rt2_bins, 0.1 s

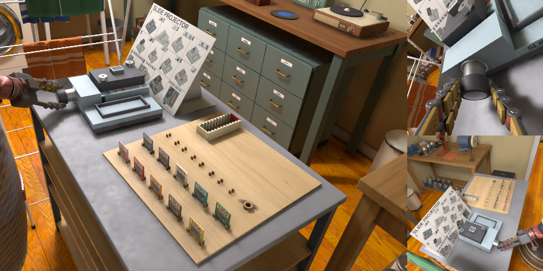R 344 504 58, 68 50 -54, 6 -77 -64, 50. Base. Camera 226 -590 671, 44 69 -58, 87 -48 10

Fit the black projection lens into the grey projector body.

0 130 128 128 128 128 128 178 128 128 128
